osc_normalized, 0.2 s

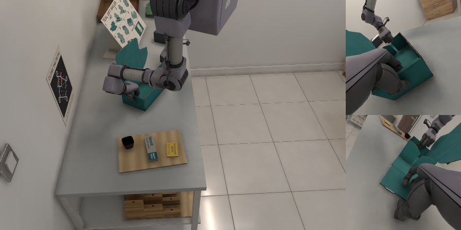R 311 -300 0, 1 16 -99, 6 99 16, 21, tips 17 22 107, 23 72 110, 5 43 75, -11 40 66, -27 37 59. L 331 72 53, 0 -10 -100, 9 99 -10, 3, tips 15 -36 124, 21 -54 125, 5 -54 124, -12 -45 58, -28 -39 51. Base. Camera -337 1004 1110, 30 -62 -72, -91 -42 -2

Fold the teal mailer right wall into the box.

[0.001, -0.001, -0.001, 0.000, 0.000, 0.000, 0.55, 0.000, 0.000, 0.000, 0.000, 0.000, 0.000, 0.000, 0.000, 0.000, 0.000, 0.000, 0.000, 0.000, 0.000, 0.000, 0.000, 0.000, 0.000, 0.000, 0.000, 0.000, 1.00, 0.000, 0.000, 0.000, 0.000, 0.000, 0.000, 0.000, 0.000, 0.000, 0.000, 0.000, 0.000, 0.000, 0.000, 0.000, 0.000, 0.000, 0.000]
